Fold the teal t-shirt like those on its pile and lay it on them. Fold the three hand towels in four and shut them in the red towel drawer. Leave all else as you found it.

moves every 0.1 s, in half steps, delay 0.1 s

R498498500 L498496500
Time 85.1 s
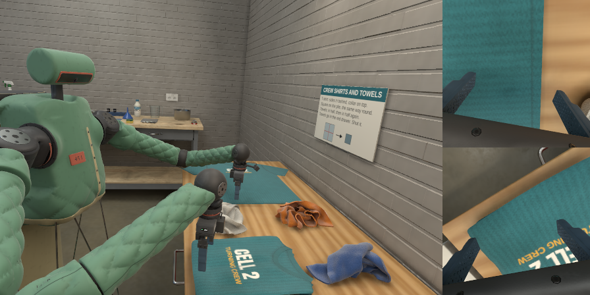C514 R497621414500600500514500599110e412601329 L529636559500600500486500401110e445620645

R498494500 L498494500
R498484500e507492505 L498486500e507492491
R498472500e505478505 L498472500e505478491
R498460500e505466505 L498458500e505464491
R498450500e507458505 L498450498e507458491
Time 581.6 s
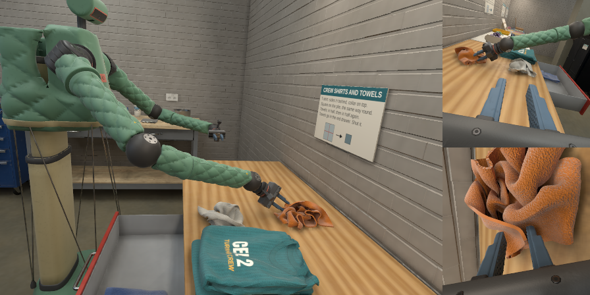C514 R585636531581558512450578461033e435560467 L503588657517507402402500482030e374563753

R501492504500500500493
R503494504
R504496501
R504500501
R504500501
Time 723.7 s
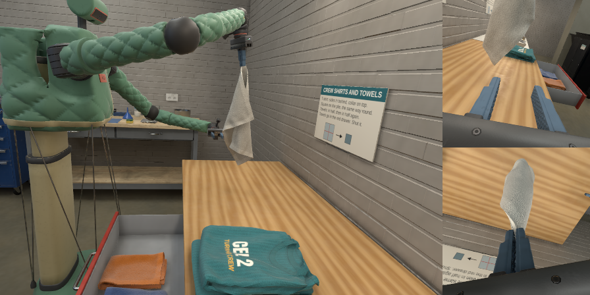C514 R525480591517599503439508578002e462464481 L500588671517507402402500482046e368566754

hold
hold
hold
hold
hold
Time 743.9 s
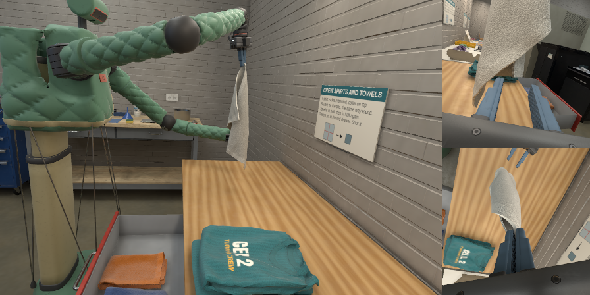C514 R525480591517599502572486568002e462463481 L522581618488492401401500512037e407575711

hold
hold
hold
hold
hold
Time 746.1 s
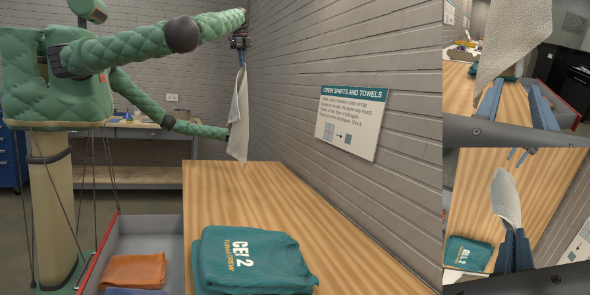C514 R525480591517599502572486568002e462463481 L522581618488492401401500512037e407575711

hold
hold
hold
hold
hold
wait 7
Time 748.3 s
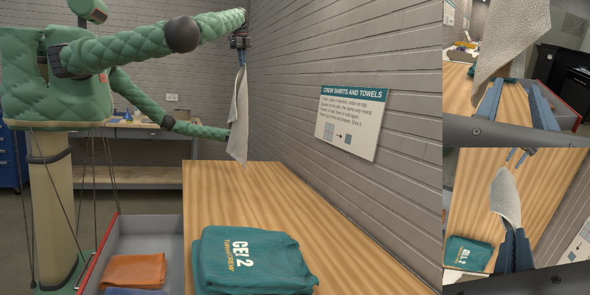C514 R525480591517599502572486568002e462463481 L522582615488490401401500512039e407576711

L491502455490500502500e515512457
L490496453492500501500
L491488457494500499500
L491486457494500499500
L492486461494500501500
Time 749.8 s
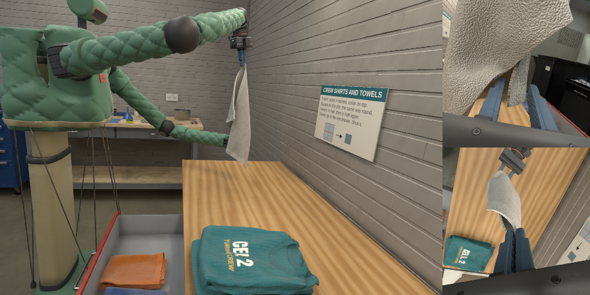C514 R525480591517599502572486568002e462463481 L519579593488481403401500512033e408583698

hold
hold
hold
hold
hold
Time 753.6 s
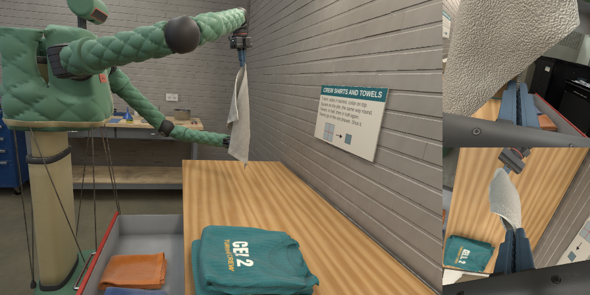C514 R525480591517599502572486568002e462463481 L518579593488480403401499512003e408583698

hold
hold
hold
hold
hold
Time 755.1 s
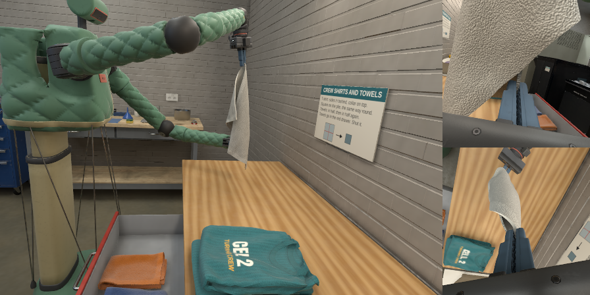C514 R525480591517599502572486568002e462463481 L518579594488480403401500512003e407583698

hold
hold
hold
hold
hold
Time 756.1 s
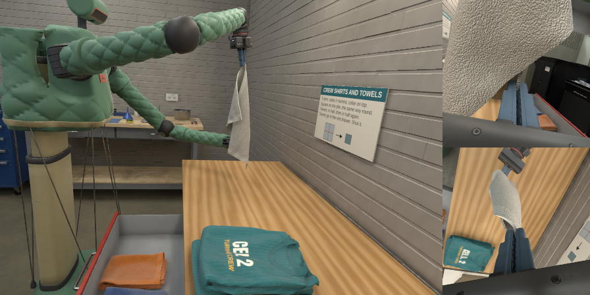C514 R525480591517599502572486568002e462463481 L518579594488480403401500512003e407583698

hold
hold
hold
hold
hold
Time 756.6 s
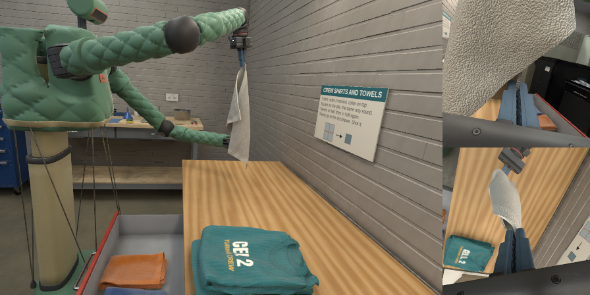C514 R525480591517599502572486568002e462463481 L518579594488480403401500512003e407583698

hold
hold
hold
hold
hold
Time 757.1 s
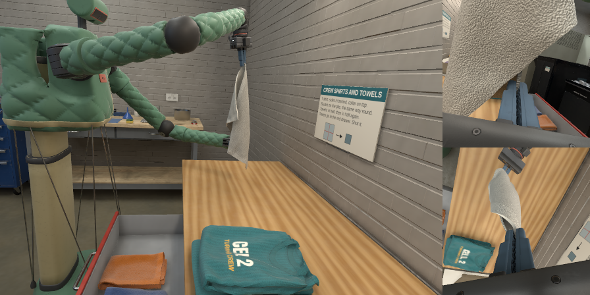C514 R525480591517599502572486568002e462463481 L518579594488480403401500512003e407583698

hold
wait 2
R491498497506510501500 L489496510506496499500
R487502492511520502500 L482496517510494498500
R482502489512524502500 L479496524512492498500
R480500487512524502500 L477494524512494498500
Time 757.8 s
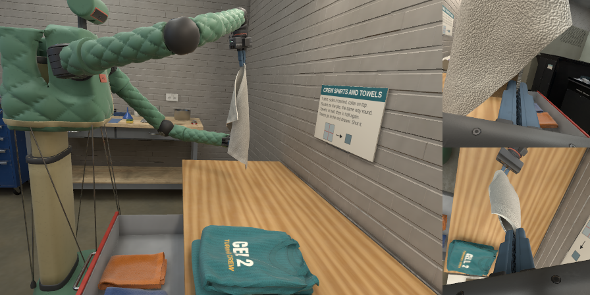C514 R524480590516599505576484563002e461464479 L517579595491484402400500509003e405583702

R481502485515524504500 L476492528512492498500
R481502485515522504500 L476490528512492500500e490484540
R479504485515522504500 L476490530512492500500e489480544
R479502485517524505500 L475488532514494500500
R477504483517524505500 L471488531516494499500
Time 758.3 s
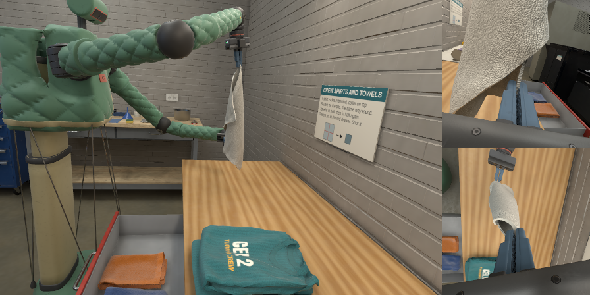C514 R520482585516598514588480543002e458469471 L511578602498495400400500502003e399580715

R477502481517522505500 L471484533518492499500
R474504480517522507500 L471484533518492499500
R474504480520524509500e485524470 L469482535520492501500
R473508480520522509500e483524468 L467482536520492501500
R473508480520522509500 L466480540518492501500
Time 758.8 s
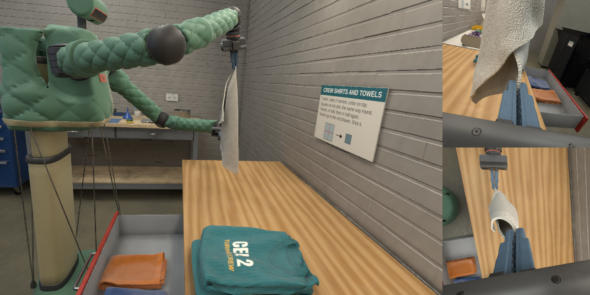C514 R514484580514595527596480521002e453474460 L504575610504511401400500496003e393573731

R471510480520520509500 L466482538518494501500e488452553
R471512480520518509500 L466480538518494501500
R470516478520516509500 L464478538521492503500
R469518481520514509500 L464478538521492503500
R469520481520514509500 L464478538519494503500
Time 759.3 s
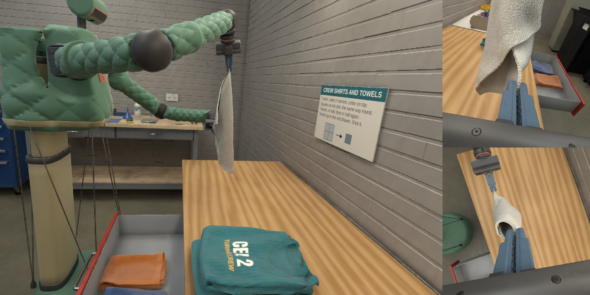C514 R508487575513591541599486501002e445481448 L495571620510528405401500489003e387559748

R469520481520514509500 L463480536519496503500
R467524481520512511500 L463480536518498501500e494448535
R467526481522512513500 L464480538521500503500
R467528481520514511500 L463480536519500503500
R467530481520514511500 L463480534519500503500
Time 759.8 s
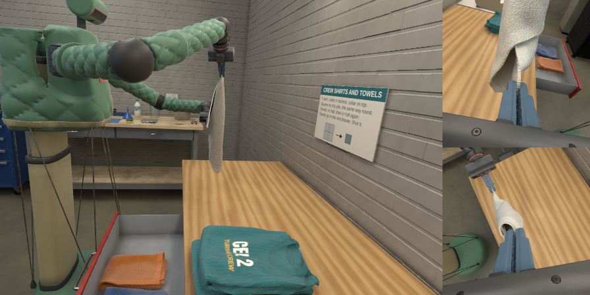C514 R500494570510583555599496488002e434489436 L486566629513545412401500486003e382544760

R467534483520512513500 L463482534519500503500
R467534485522510513500 L463482534519500503500
R466538487520510513500 L463484532519500503500
R466540487521512515500e459522470 L463482532521500503500
R466542487521512515500 L465484532521500503500
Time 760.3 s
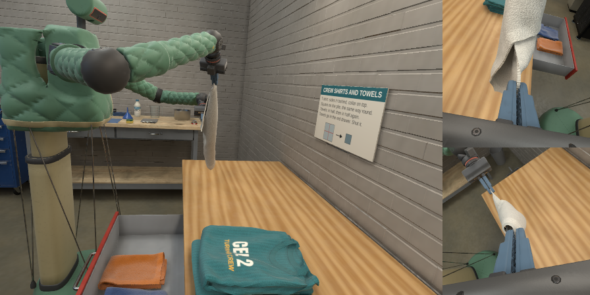C514 R492504565509572568597510477002e421497425 L477562638511559420401500485003e377533768

R466542487521512517500 L466484530519500503500
R466544489519512517500 L466486528519500503500
R468544491519512519500 L468486525519500503500e498468511
R468546493519512519500 L468486525519500503500
R468546493517512520500 L468486525519500503500
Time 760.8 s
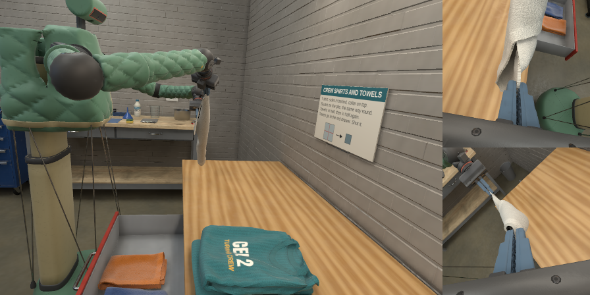C514 R483516562507560580591529470002e408501416 L469559645510573432401500485003e373524772

R469546495517510520500 L467488523519500503500
R469546495518510521500 L469488521519500503500
R469544497518510521500 L471490519519500503500
R471544497516510522500 L473490519521500503500
R471542499516510522500 L472490517521500503500
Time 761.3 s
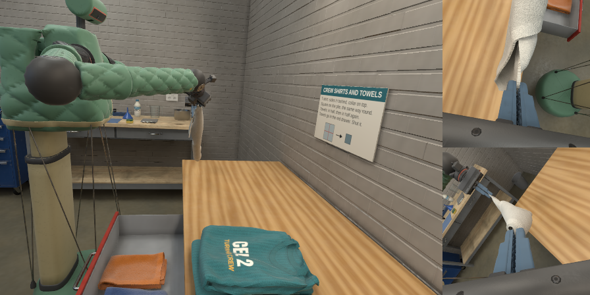C514 R476528561505548588581550468002e397505411 L461556651508583445401500485003e372517775

R473542498516508522500 L474488516519500503500
R474540500513508520500 L476488514519500503500
R476536500513508520500 L476488514519500503500
R476534502512506522500 L478488512519500503500
R476532502512506522500 L478490512519500503500
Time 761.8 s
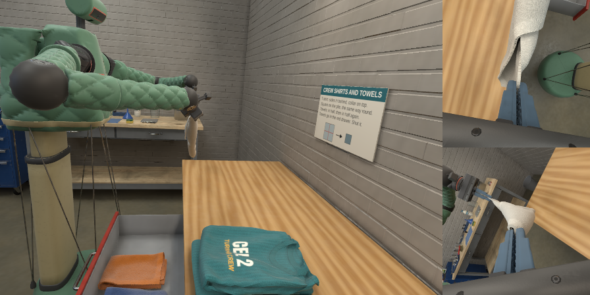C514 R470540560504537593567568470002e391508408 L455554655506592461401500486003e373513775

R476530502512506522500 L479488509521500503500
R478528502512506522500 L481488509521500503500
R480524503510506523500 L483488509519500503500
R482518503507506521500 L485488508517500503500
R488510502504504514500 L489492506512500502500
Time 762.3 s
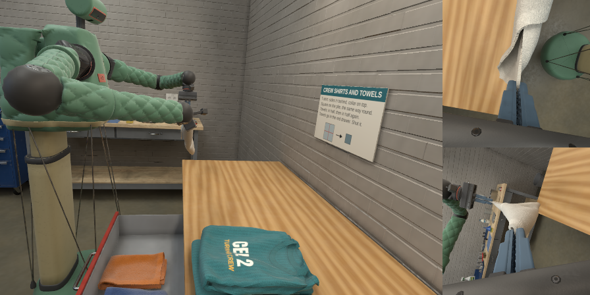C514 R465548560503528596550583475002e388511408 L450551657503597477401500486003e378510774

hold
hold
hold
R496496503
R496496503
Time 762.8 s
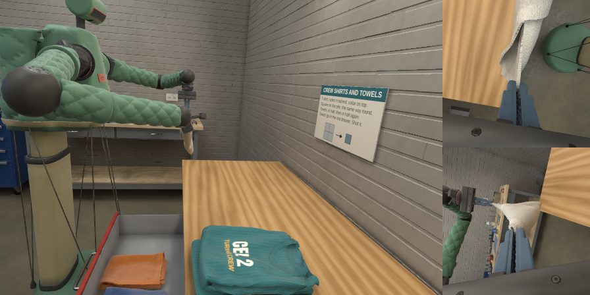C514 R464550560503526597544586475002e387512408 L449550658502598483401500486003e380509773

R497496505
R497496507
hold
hold
L496498503
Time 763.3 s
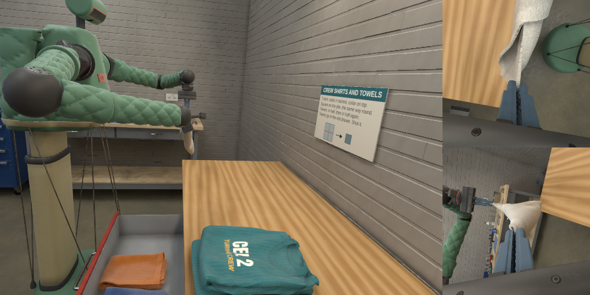C514 R464550561503526596544586475002e388512408 L449550658502598483401500486003e380509773

hold
hold
hold
hold
hold
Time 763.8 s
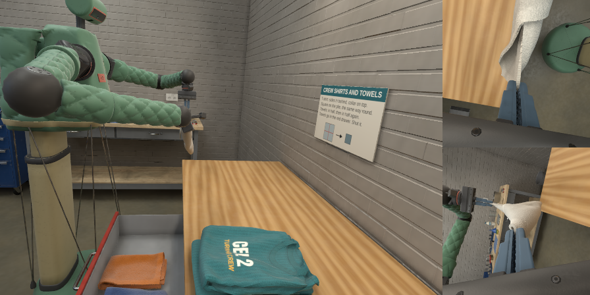C514 R464550561503526596544586475002e388512408 L449551658502598483401500486003e380509773

hold
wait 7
R504482497502500500500 L503504495494498499500
R511468494504500499500 L508512489487496496500
R519458493504500497500 L514518484483496495500e496514499
R521454493504500497500 L515520479481496495500
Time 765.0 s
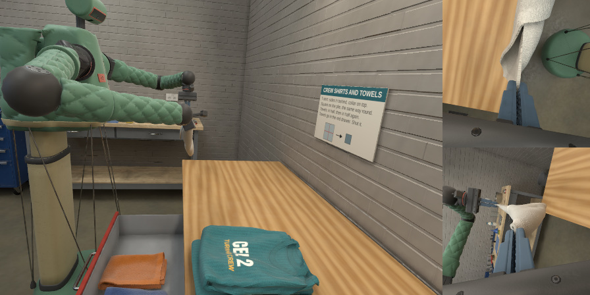C514 R465546560503525597545586477002e388511408 L451552656504597477401500485003e379510773

R523448492506500497500 L518522475479496493500
R523446494 L520524471477496494500
R526442496506500497500 L521526468474494492500
R528440498506500497500e521496507 L525528464472494492500
R528440500508500497500 L526530459472494490500
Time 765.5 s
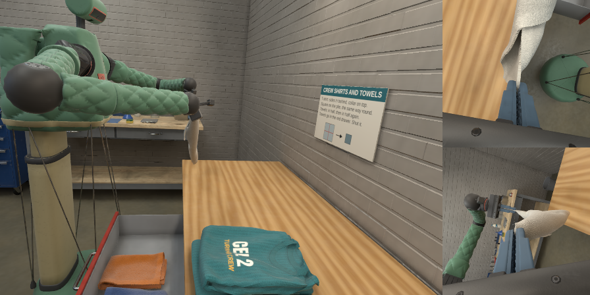C514 R472533558503521598547586480002e389510408 L457560648510590459402502481003e377516773

R531438501508500497500 L528530457470494491500
R531440503508500497500 L529532453468494491500
R531440505508500497500 L530532449468494491500
R531442505508502497500 L531534442468494489500
R532444507508502497500 L533534440468492489500e512558474
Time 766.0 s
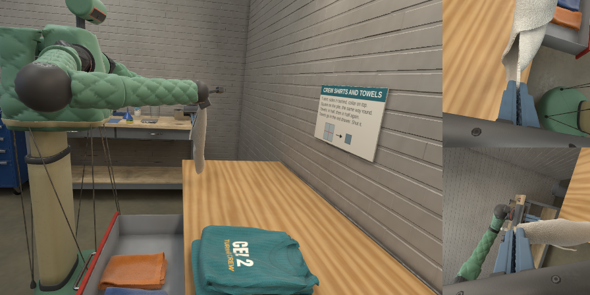C514 R481518558504515599549586485002e393509410 L465568635518575437403503476003e376528770

R530448511505500495500 L535534438466492489500e515560469
R530452513501500496500 L535532438466494489500
R529458516 L534534436468494489500
R529458518499500496500 L534534434468492489500
R525466518501500496500 L534532434468492491500
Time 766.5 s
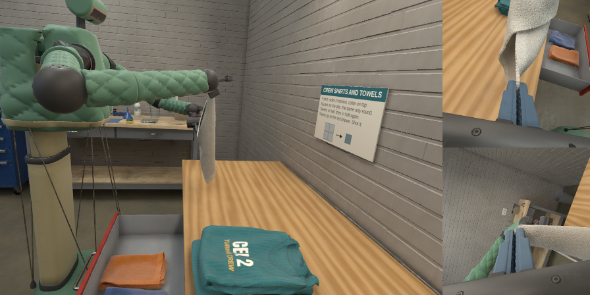C514 R490506561505512599552585487002e401509413 L475578619528553420405504470003e379543762

R526468520501502496500 L532530434468494491500
R524474521 L530528436470494491500
R522476521499500496500 L528526437472494490500
R520480521 L527524441474494492500
R519482519501500496500 L528520445477494494500
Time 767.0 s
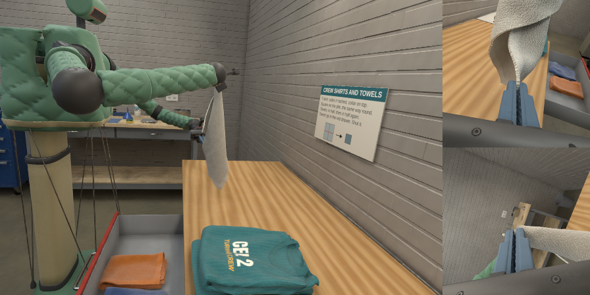C514 R497500566505512599554583487002e409510418 L483586602535528410407502465003e381564748

R515486520 L524518450479494493500e498584421
R513490518 L521514452481496493500e493582418
R513490516500502498500 L517510457481496495500e487578419
R510492515 L515508465483496497500e486568423
R504494512500500498500 L509504480e492544449
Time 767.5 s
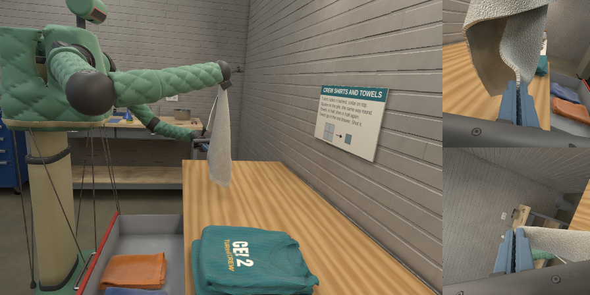C514 R502497570507512599556582487002e415511422 L490591589538509408408500461003e379584730

Le500520474
hold
hold
hold
hold
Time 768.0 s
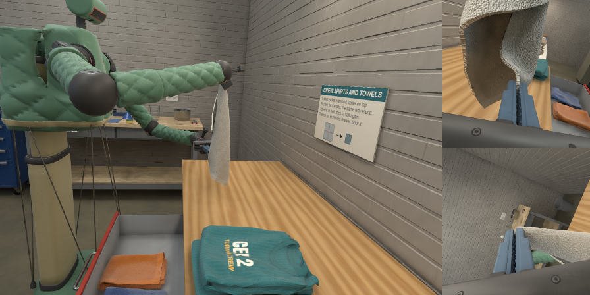C514 R503497571506512599556582486002e416511423 L491591587539507408408499461003e377590725

L498496500
L498496498
hold
L498496500
L498496502
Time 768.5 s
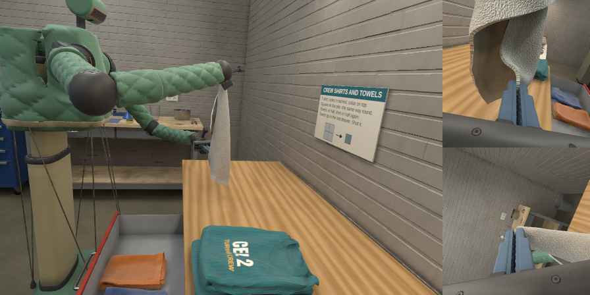C514 R503497570506512599556582486002e416511423 L491591587539507408408499461003e377589725

hold
hold
hold
hold
hold
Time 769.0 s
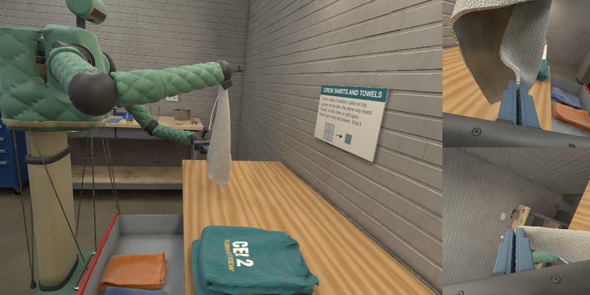C514 R503497570506512599556582486002e416511423 L491591587539507408408499461003e377589725

hold
hold
hold
hold
hold
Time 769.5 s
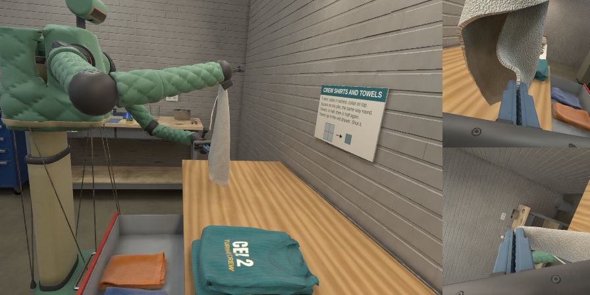C514 R503497570506512599556582486002e416511423 L491591587539507408408499461003e377589725

hold
hold
hold
hold
hold
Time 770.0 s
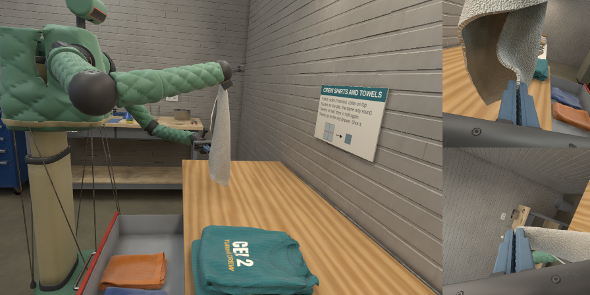C514 R503497570506512599556582486002e416511423 L491591587539507408408499461003e377589725

hold
hold
hold
hold
hold
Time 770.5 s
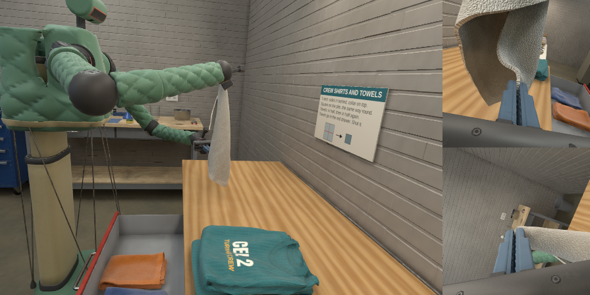C514 R503497570506512599556582486002e416511423 L491591587539507408408499461003e377589725

hold
hold
hold
hold
hold
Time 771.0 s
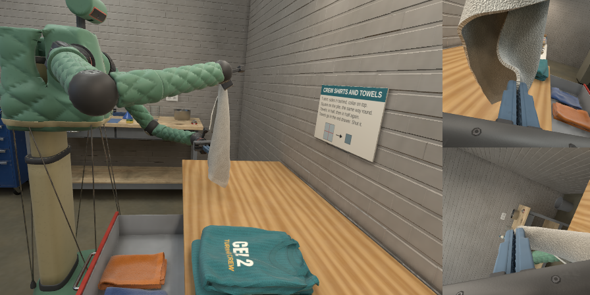C514 R503497570506512599556582486002e416511423 L491591587539507408408499461003e377589725

hold
hold
hold
hold
hold
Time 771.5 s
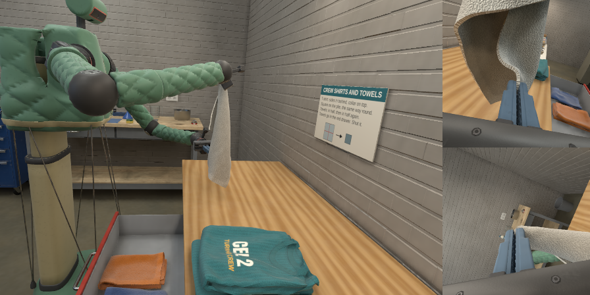C514 R503497570506512599556582486002e416511423 L491591587539507408408499461003e377589725

hold
hold
hold
hold
hold
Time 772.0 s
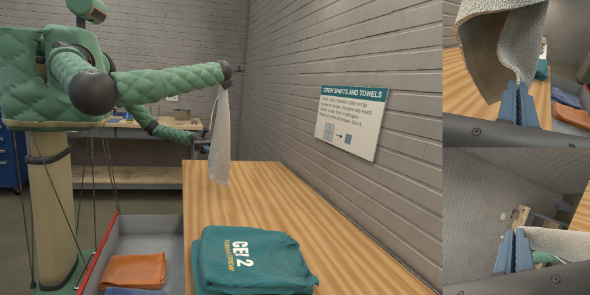C514 R503497570506512599556582486002e416511423 L491591587539507408408499461003e377589725

hold
hold
hold
hold
R501494504 L495494485504498501500
R505494507 L493492467509494503500e559454513
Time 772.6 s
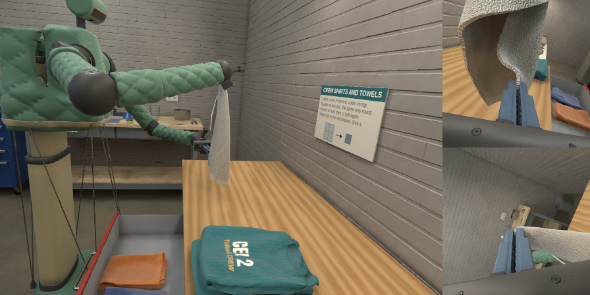C514 R503497570506512599556582486002e416511423 L491591587539507408408499461003e377589725

R510494511e523498517 L492492463511494504500e579426526
R512496510498500502500 L489492471511494506500e575426524
R512494510 L486490478511496506500e550454508
R510496511 L483490482511496506500e514502488
R508492511500500500500e523496517 L481488481513494506500e489538467
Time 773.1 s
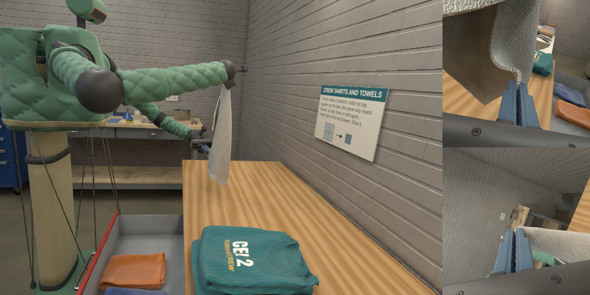C514 R506497572506513599555582486002e419509425 L489590579543518411410499457003e391575730

R510492511e525490516 L481488481515492506500e479554455
R514492512498500500500e527490520 L480486479515490508500
R518496513498500502500e530494524 L481488483516488510500
R521498517498500502500e530494524 L481484481518484511500
R521498517498500502500e530492524 L481484485520478511500
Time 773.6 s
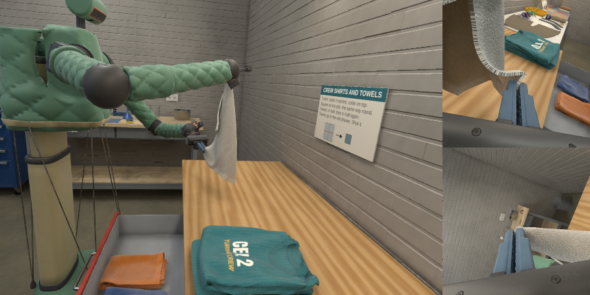C514 R511496575506514599554583485002e423506427 L485587573547533418414499450003e385587721

R519500517e528494522 L479484485518474511500
R519496517498502502500 L475482486518470513500
R519496517 L476480488516470514500
R519498517498500502500e531496527 L476480488514470514500
R519500517498500502500e531492527 L476480490512472512500
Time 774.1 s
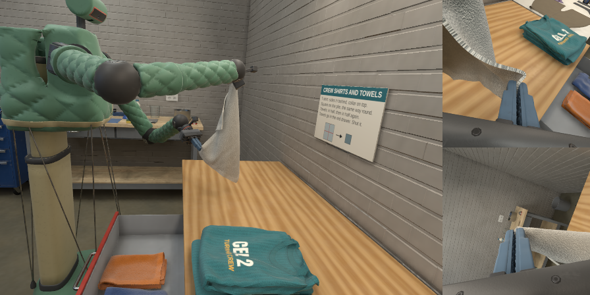C514 R517497579506516599553583483002e428503431 L480584570560550438428499431003e381600703

R521500517e528492526 L476478490509470509500
R519502519498502502500 L476480490507470507500
R519500519 L474478490505470507500
R519500515498500502500 L475478494506472509500
R517502516498500502500e526496526 L477478494506472509500
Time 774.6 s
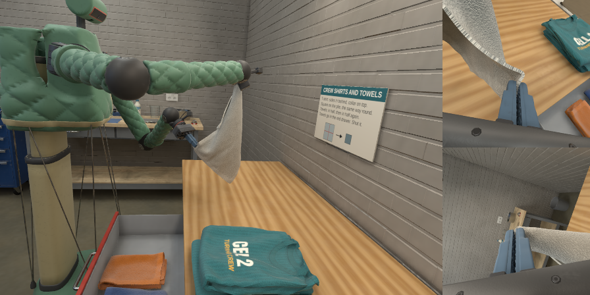C514 R523498583507517598551584482002e433500436 L474579567569559458448499414003e379607686

R517502518498500502500 L479478493505472507500
R517504516498502502500 L479478495503474508500
R515504516 L480478499503476508500
R513502516498500502500e520498521 L480478499503476508500
R512502514 L480478499503476508500
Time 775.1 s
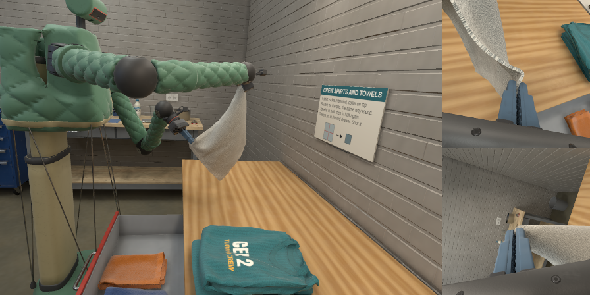C514 R528500586507518598549585481002e438499440 L469574566571566477469499405003e380610670

R510502513498500502500 L482480501503478508500
R510504513 L484482503501480506500e518496459
R510502513498502500500 L486482502501482506500
R508502511 L486482504501484506500
R506502509498500502500 L487484506501484504500
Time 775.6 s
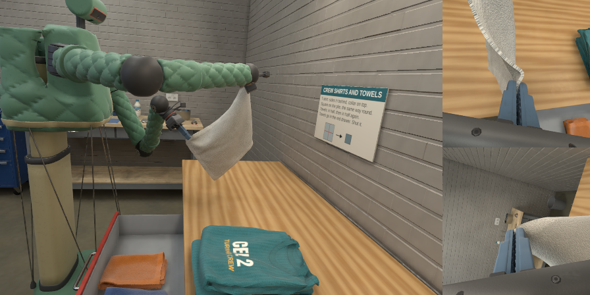C514 R532501589507520598548585479002e441498443 L466570566570571490487500401003e383610659

R503502508e515502518 L489486506501488504500
L492492503
hold
L496498501500498500500
hold
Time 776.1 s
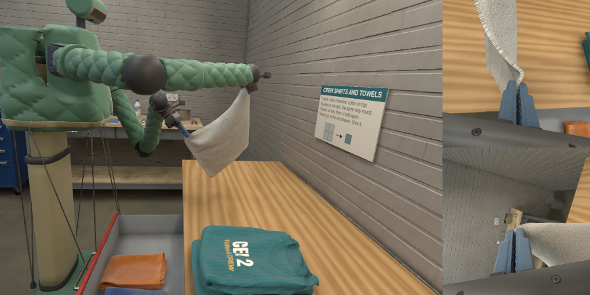C514 R533502590506521598547586479002e442496445 L464568566569572495493500400003e383610654

hold
hold
hold
hold
hold
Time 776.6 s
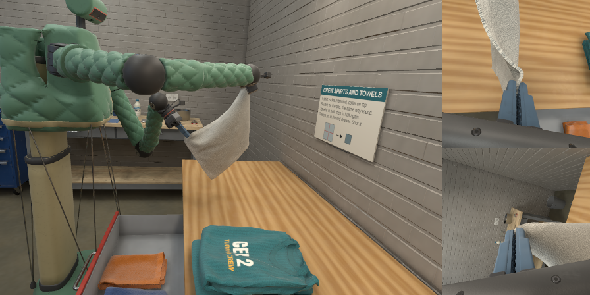C514 R533502590506521598547586479002e442496445 L464568566569572495494500400003e383610654

hold
hold
hold
hold
hold
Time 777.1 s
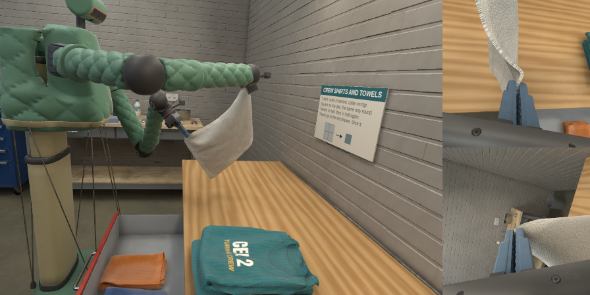C514 R533502590506521598547586479002e442496445 L464568566569572495494500400003e383610654

hold
hold
hold
hold
hold
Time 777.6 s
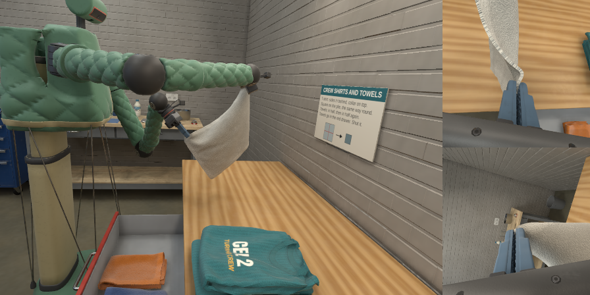C514 R533502590506521598547586479002e442496445 L464568566569572495494500400003e383610654

hold
hold
hold
hold
hold
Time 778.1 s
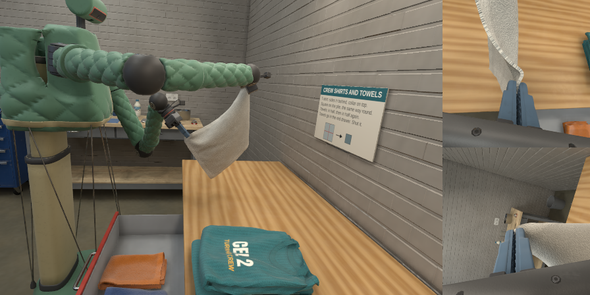C514 R533502590506521598547586479002e442496445 L464568566569572495494500400003e383610654

hold
hold
hold
hold
hold
